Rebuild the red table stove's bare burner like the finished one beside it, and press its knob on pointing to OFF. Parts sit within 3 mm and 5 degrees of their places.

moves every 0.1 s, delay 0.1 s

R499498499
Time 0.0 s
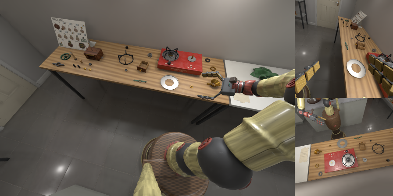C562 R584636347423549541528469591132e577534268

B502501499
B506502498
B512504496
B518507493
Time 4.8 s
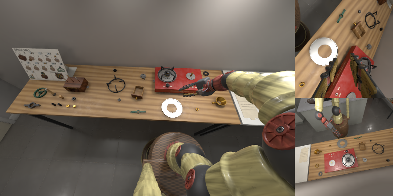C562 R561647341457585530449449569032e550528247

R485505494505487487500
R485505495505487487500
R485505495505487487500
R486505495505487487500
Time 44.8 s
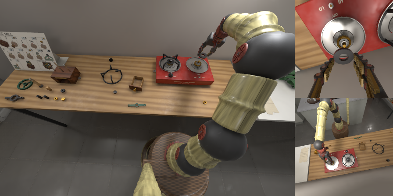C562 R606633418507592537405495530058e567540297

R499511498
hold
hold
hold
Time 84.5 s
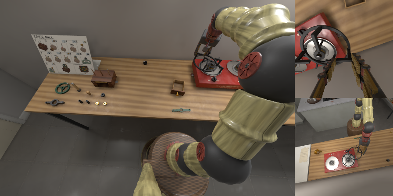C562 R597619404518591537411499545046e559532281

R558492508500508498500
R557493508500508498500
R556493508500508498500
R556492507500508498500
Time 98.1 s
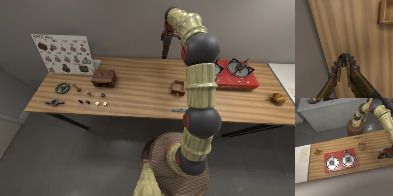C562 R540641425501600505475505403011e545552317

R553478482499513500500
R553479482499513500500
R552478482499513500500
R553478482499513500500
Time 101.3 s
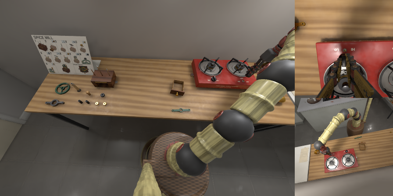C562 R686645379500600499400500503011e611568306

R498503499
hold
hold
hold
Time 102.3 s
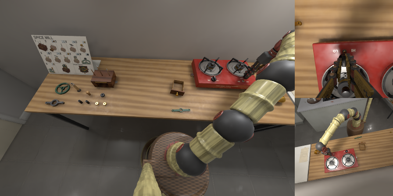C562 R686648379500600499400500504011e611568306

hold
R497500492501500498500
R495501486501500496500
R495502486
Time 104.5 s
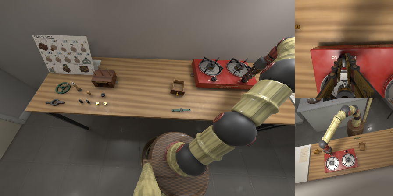C562 R686653375505600502400505504010e609563304

R497526496
hold
hold
R498521497
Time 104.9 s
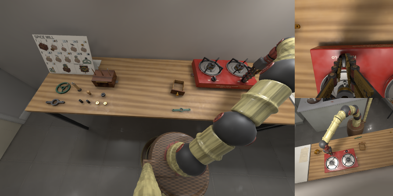C562 R686653376505600502400505504010e610563304

R498516497
R498511497
R498506497
R499501498
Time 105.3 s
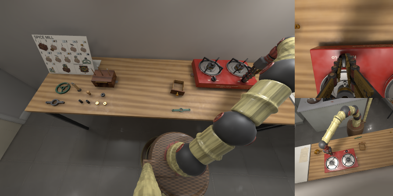C562 R686653375504600501400504504011e609563304

R499496498
hold
R499495498
hold
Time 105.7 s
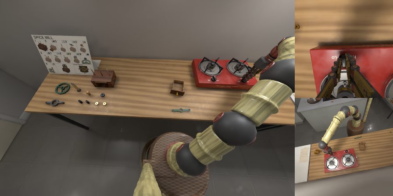C562 R685653374503600500400503504011e608563302

hold
R498497498500500500500
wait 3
R498497498500500500511
hold
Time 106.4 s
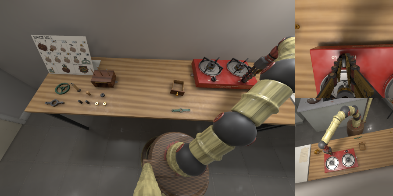C562 R685653374503600500400503503011e607563302

hold
hold
hold
hold
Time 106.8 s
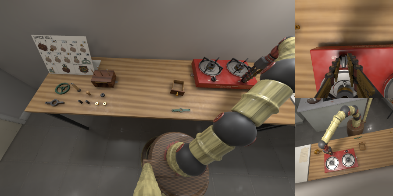C562 R685652374503600500400503504022e608563302

R499495500500500499500
R499484499501500498500
R498471497503500497540
R494460494507500494540
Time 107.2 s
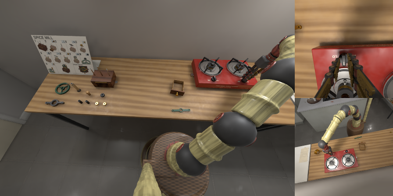C562 R685649374505600501400505504022e607562301

R488457489510500490540
R480457481512500488540
R474463475513500488540
R472471474512500489540
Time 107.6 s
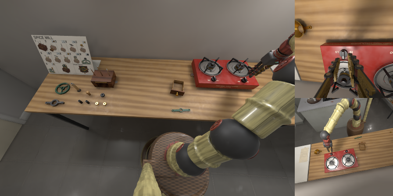C562 R678631368521596518402520506030e589541284

R474479476510500491540
R480485482507499493540
R487490487505499496540
R494495494502500498534
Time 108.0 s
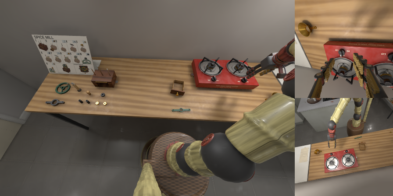C562 R671625361531591529405530508061e578533273

hold
hold
hold
R498497498
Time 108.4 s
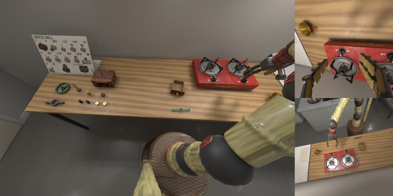C562 R670625360531590530405530508090e575532270

hold
hold
hold
hold
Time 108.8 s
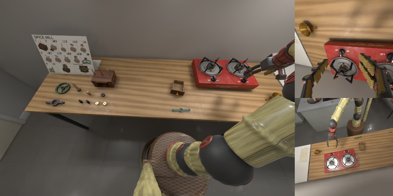C562 R670625360531590530405530508090e575532270

hold
hold
hold
hold
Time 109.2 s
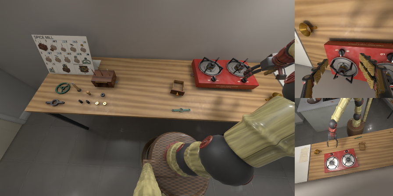C562 R670625360531590530405530508090e575532270

hold
hold
hold
hold
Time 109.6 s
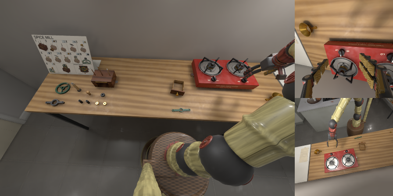C562 R670625360531590530405530508090e575532270

done
